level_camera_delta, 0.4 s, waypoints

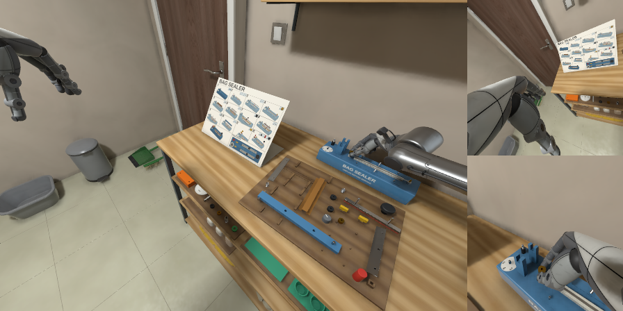R 499 482 591, -43 86 28, 51 -3 86, 3, tips 16 36 134, 18 64 136, 7 48 72, -11 44 63. L -374 154 356, 0 100 0, -6 0 -100, 104, tips 9 10 133, 25 -112 135, 6 -113 135, -11 -113 131. Base. Camera 568, 0 65 76, 100 0 0

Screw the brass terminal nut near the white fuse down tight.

R497500500501595500497t501512496i502489496m500501496r500502497 L500500499500500500500 B500500500
